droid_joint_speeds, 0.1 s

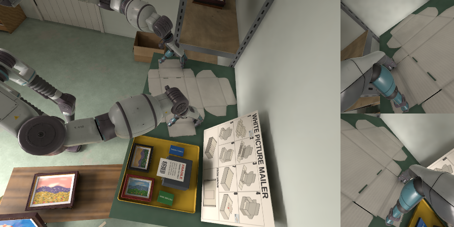R joints 93 26 -74 65 61 -62 17, 927 -117 881, -13 -11 -99, 92 36 -16, 119, tips 21 -14 152, 30 130 153, 5 134 154. L joints 75 44 -53 91 42 -80 45, 814 294 881, -16 2 -99, -97 -17 16, 119, tips 21 14 152, 30 -130 153, 5 -131 154. Torso joints 480. Base. Camera 818 -557 1692, 4 51 -86, 98 14 12

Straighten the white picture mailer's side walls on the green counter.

[-0.07, 0.20, 0.00, 0.44, -0.13, -0.11, 0.32, 0.00, 0.000, 0.000, 0.000, 0.000, 0.000, 0.000, 0.011, -0.012, 0.004, -0.09, 0.13, 0.00, 0.28, 0.08, 0.04, -0.15, 0.00, 0.000, 0.000, 0.000, 0.000, 0.000, 0.000, 0.000, 0.000, 0.000, 0.000, 0.000, 0.000, 0.00]
